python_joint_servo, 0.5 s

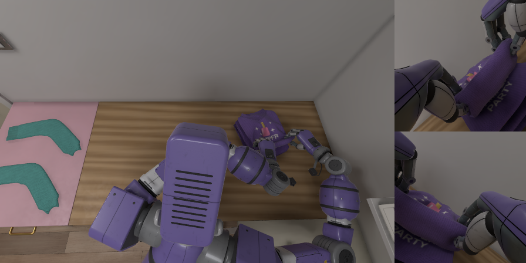R joints 85 64 -37 88 113 -50 -39, 616 -283 112, 30 39 -87, 65 58 49, 5, tips 12 38 123, 22 58 125, 4 58 126, -12 51 122. L joints 129 -19 -95 81 37 -114 103, 525 -172 111, 40 23 -89, -87 -22 -45, 4, tips 17 -39 123, 20 -59 125, 4 -57 125, -12 -53 122. Torso joints 282. Base. Camera 107 -13 903, 43 15 -89, 37 -93 3
right.servo_j([1.476, 1.124, -0.639, 1.529, 1.978, -0.870, -0.685])
right.gripper.move(0.005)
right.move_thumb(0.012, 0.038, 0.123)
right.move_index(0.022, 0.058, 0.125)
right.move_middle(0.004, 0.058, 0.126)
right.move_ring(-0.012, 0.051, 0.122)
left.servo_j([2.255, -0.336, -1.659, 1.420, 0.640, -1.998, 1.800])
left.gripper.move(0.004)
left.move_thumb(0.017, -0.039, 0.123)
left.move_index(0.020, -0.059, 0.125)
left.move_middle(0.004, -0.057, 0.125)
left.move_ring(-0.012, -0.053, 0.122)
torso.move(0.282)
base.move(0.000, 0.000, 0.000)

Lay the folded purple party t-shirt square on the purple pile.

right.servo_j([1.442, 1.134, -0.630, 1.533, 1.996, -0.858, -0.712])
right.gripper.move(0.000)
right.move_thumb(0.017, 0.057, 0.115)
right.move_index(0.020, 0.045, 0.120)
right.move_middle(0.004, 0.049, 0.122)
right.move_ring(-0.012, 0.052, 0.122)
left.servo_j([2.255, -0.350, -1.685, 1.416, 0.657, -1.990, 1.828])
left.gripper.move(0.000)
left.move_thumb(0.016, -0.045, 0.121)
left.move_index(0.021, -0.053, 0.123)
left.move_middle(0.004, -0.054, 0.124)
